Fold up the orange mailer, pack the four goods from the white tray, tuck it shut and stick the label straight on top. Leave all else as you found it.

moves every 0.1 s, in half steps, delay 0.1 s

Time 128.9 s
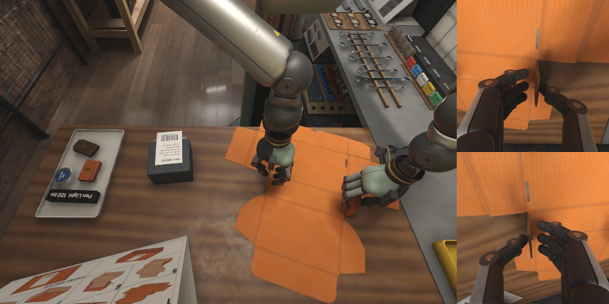C559 R532637315507599488595489470013t500484645i523516646m500514647r477514647e469528354 L588637296487599495594511468014t500518645i523485646m500486646r477484646e635535357

Rt500505500i500496500m500494500r500495500 Lt500496500i500504500m500504500r500504500
Rt500505500i500496500m500494500r500494500 Lt500496500i500504500m500505500r500504500
Rt500505500i500496500m500494500r500494500 Lt500495500i500504500m500505500r500504500
Rt500505500i500495500r500495499 Li500504500m500505500r500504500
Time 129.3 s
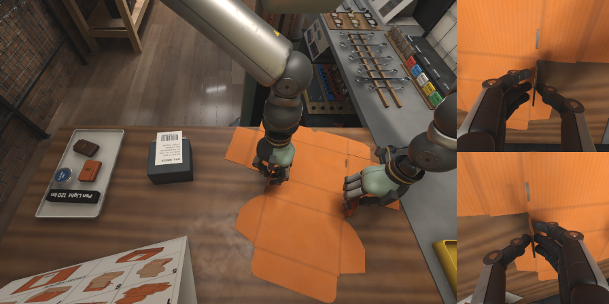C559 R532637315507599488595489470001t500489645i523511646m500508647r477508647e469528354 L588637296487599495594511468005t500514645i523489646m500491647r477489646e635535357

Rt500499500i500495500m500499499r500499499 Lt500495500i500504500m500504500r500504500
Rt500499499i500495500 Lt500501500i500504500m500501500r500504500
Rt500505498i500499499m500495498r500497499 Lt500499499i500502500r500502500
Rt500512495i500498498m500493498r500494498 Lt500494497i500502499m500504498r500501499
